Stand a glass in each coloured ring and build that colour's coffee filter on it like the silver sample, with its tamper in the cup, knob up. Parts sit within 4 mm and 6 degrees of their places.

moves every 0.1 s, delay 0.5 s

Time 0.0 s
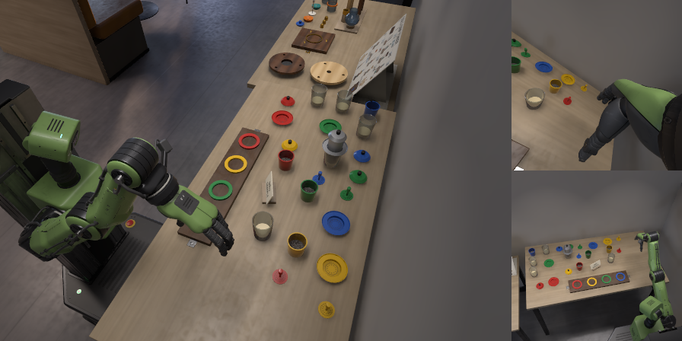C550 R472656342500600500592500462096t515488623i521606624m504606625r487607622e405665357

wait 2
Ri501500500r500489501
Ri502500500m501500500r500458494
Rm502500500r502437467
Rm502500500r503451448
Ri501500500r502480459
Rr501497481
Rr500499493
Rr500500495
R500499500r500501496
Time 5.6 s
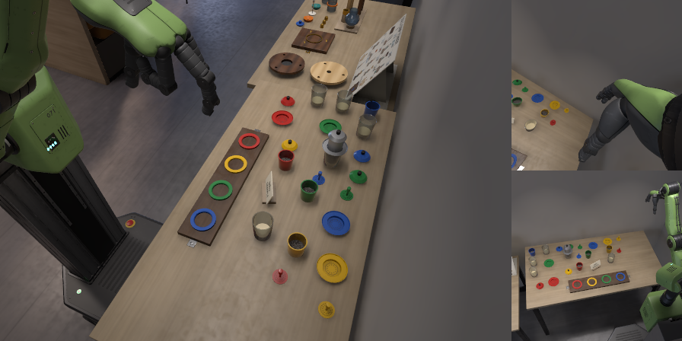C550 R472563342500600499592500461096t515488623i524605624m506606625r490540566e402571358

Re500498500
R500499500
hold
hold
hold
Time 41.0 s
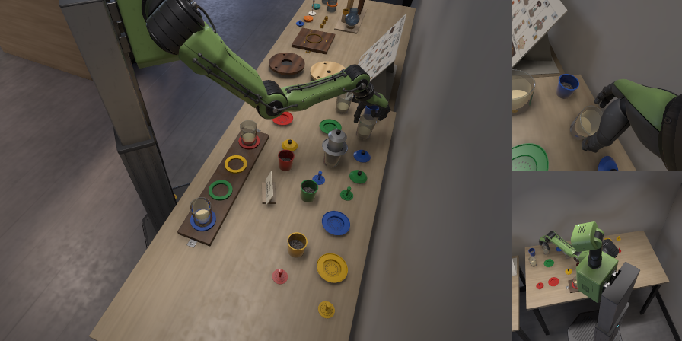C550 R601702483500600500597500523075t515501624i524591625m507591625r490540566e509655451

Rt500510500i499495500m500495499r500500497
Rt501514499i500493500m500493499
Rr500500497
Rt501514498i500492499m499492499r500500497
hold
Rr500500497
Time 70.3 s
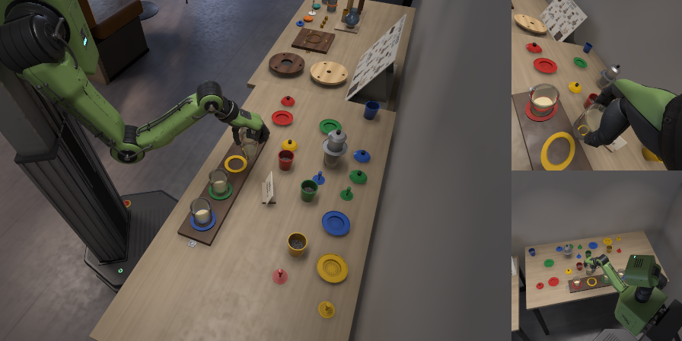C550 R495686441501600500598499519053t515511625i524578626m506579625r490542556e409672422

hold
R493504501500499500500 B500500500
R484509502500498500500
R476515504500497500500
R474518505500496500500
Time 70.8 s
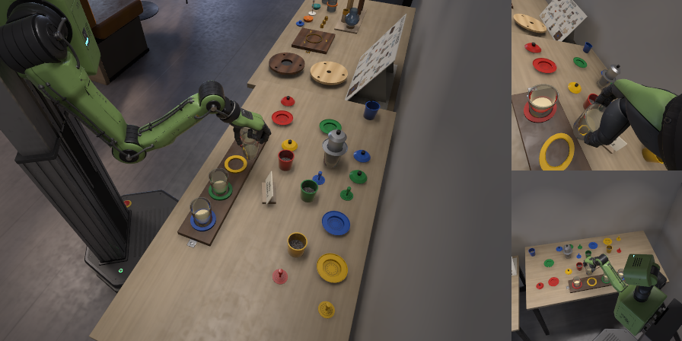C550 R496686441500600500598500519053t515511625i524578626m506579625r490542556e409672422

R477517505500497500500
R483511504500498500500
R491505502
hold
R500500500
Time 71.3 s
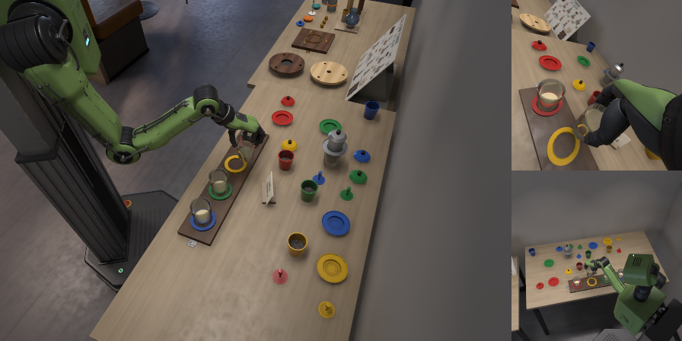C550 R490690442500600500598500522053t515511625i524578626m506579625r490542556e402674422

hold
R500501500
R499507500
R498513500
R499514500
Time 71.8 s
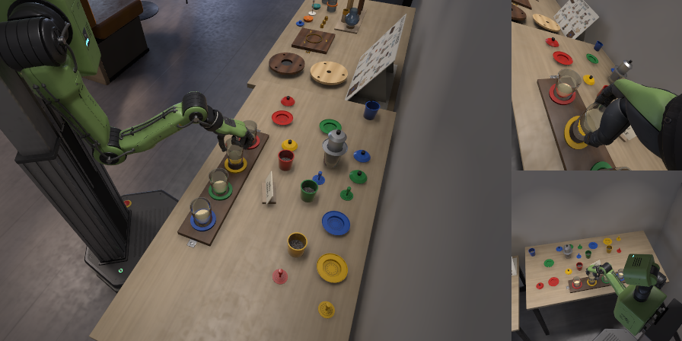C550 R483696443500600500597500525053t515511625i524578626m506579625r490542556e393675423

R499511500
R500505500
R500501500
hold
hold
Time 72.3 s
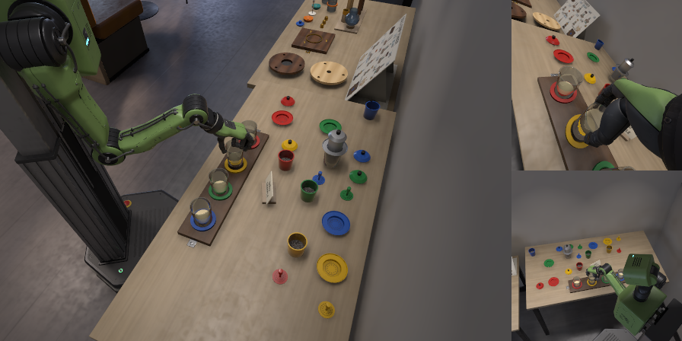C550 R482699443500600500597500525053t515511625i524578626m506579625r490542556e392675423

Rt500508499i499496499m500496499
R500499500t501500500i500499500m500499500
Rt500499500i500502500m500502500
R500497500t500498500i500503500m500503500
R500489500t500497500i500504500m500504500
R501480500t500493500i500509500m500508500r500499502
R507474499t500486500i500517500m500516500r500499505
R515473497500502501500t500482498i500520499m500520500r500498507
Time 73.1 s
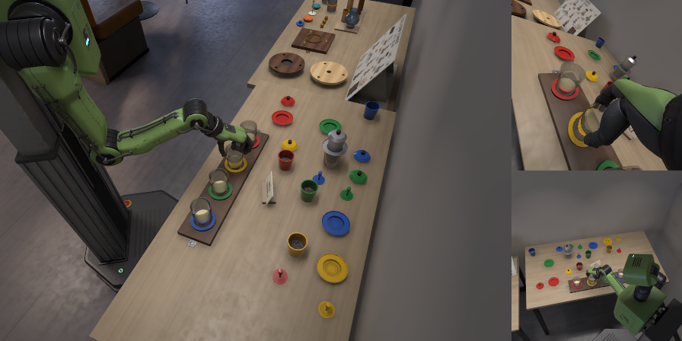C550 R482702443500600500597500525055t515509625i524579625m506580626r490542556e391676423

R528482494500504500500t500489499i500514499
R539494491500506500500t500495499r500499505
R541501490500507500500r500500503
R537502491500506500500
R529504493500504500500
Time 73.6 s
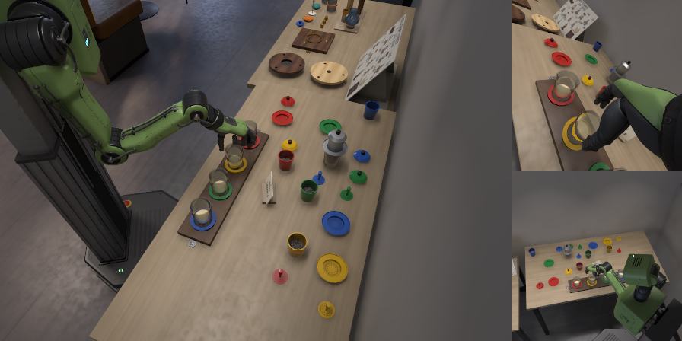C550 R484693443500600500597500524082t515497625i524595626m506594626r490541559e395675423

R522505494500503499500
R512504496500502499500
hold
R500500500
hold
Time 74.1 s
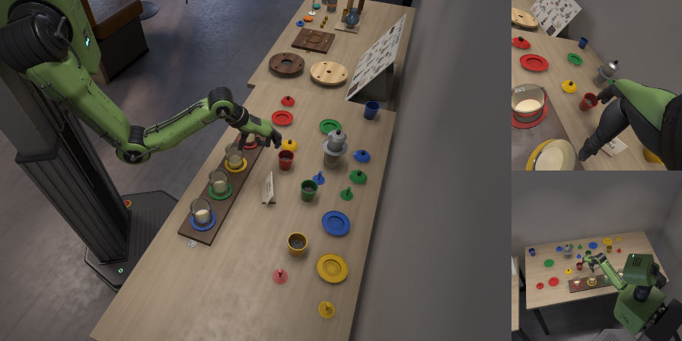C550 R503691439499600500599501514096t515489623i524605625m506605626r490540566e413671420

hold
B507500505
B520500512
B534501522
B545501530
R504503502 B554502534
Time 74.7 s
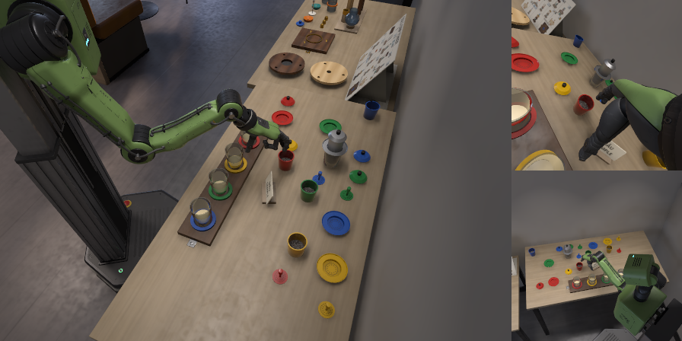C550 R508692437500600500599500512096t515489623i524604625m506605626r490540566e417669419

B560502537
B562502539
R500500501 B561502538
B556502536
B549502531
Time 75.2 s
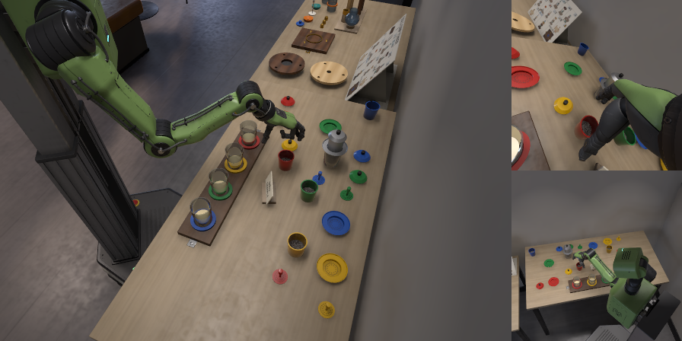C550 R524692451500600500598500518096t515489623i524604625m506605626r490540566e431669425

B539501524
B527501515
R497498498 B513501507
hold
hold
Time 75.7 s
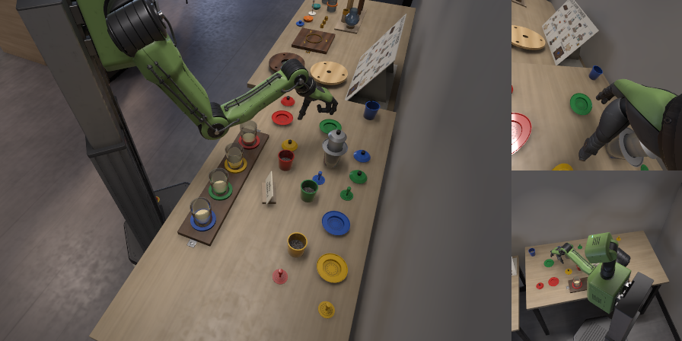C550 R555692482500600500595500532096t515489623i524604625m506605626r490540566e466669443

hold
hold
R502501501
hold
hold
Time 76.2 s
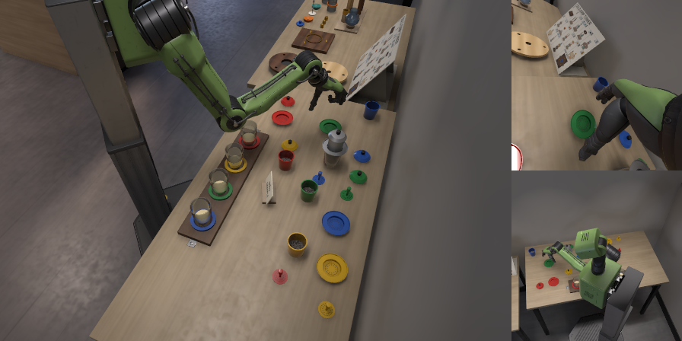C550 R562692492500600500593500536096t515489623i524604625m506605626r490540566e479669451

hold
hold
R505509501
R510519501500501499500
R516530500
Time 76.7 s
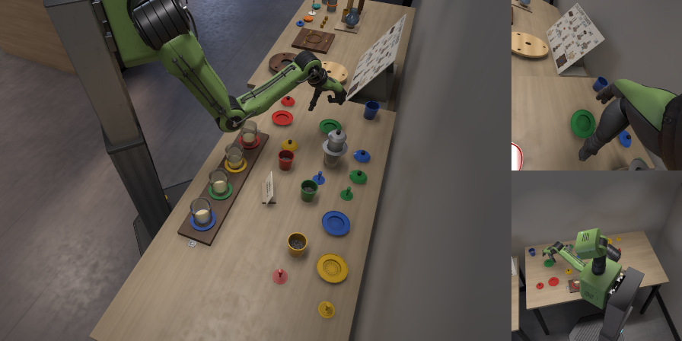C550 R562692492500600500593500536096t515489623i524604625m506605626r490540566e479669451

R519535500500502499500
R517531500501502499500
R511522500
R505511500
R502503500500500499500
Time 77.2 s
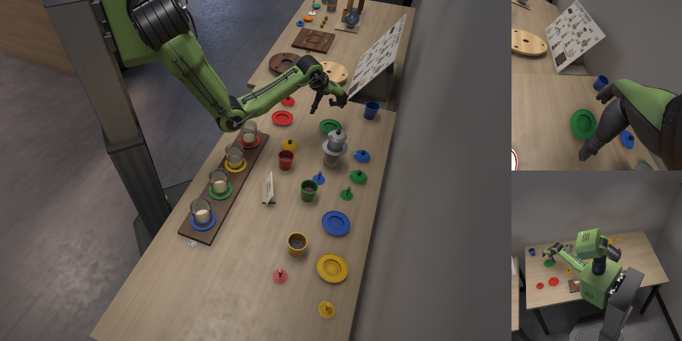C550 R565697492501600500594499535096t515489623i524604625m506605626r490540566e479669451

hold
hold
R499507500
R499514500
R499517500
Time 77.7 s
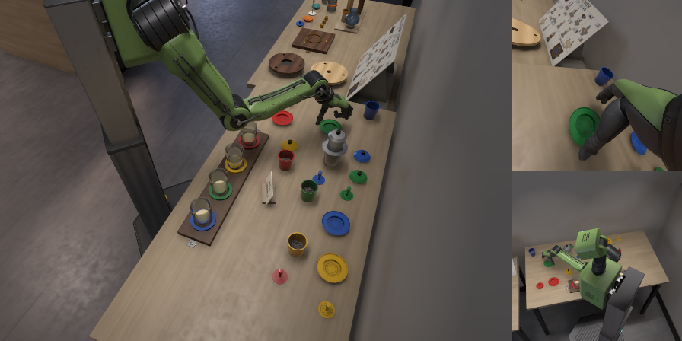C550 R572710492502600501594498533096t515489623i524604625m506605626r490540566e482667451

R499516500t500503501i500496501m500497500
R499513500500499500500t500511501i500488501m500489500
R500509501t500511501i500488500m500489500
R500504501500500500500t500503501i500501500m500501500
R500501500t500501500i500503500m500502500r500500499
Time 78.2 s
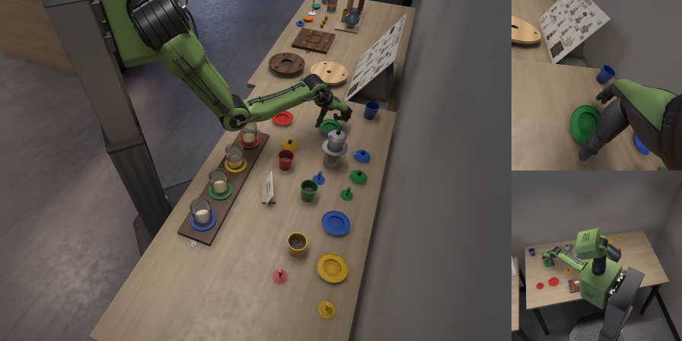C550 R572713492502600501594498534096t515489623i524604625m506605626r490540566e482668451

Rt500503500i500499500m500500499r500500498
Ri500497500m500497500
Rt500499499i500500499r500500502
R500501500t500497499i500502499m500495500r500500502
Ri500502500
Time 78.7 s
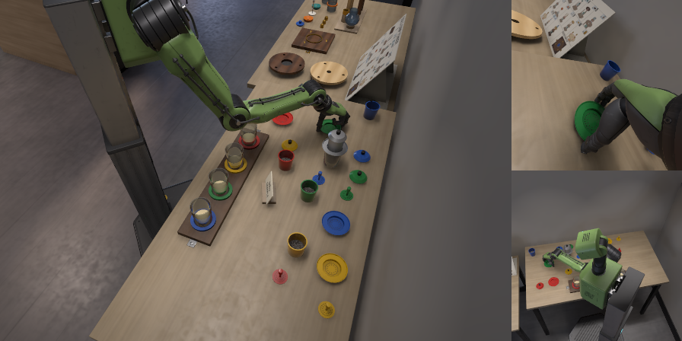C550 R571718492502600501594498534086t515497625i524597626m506598626r490540566e482668451

R500500500m500495500
Rt500505501i500497500m501500500
Ri500496500m500501500r500500499
Rr500500498
Rm500498500
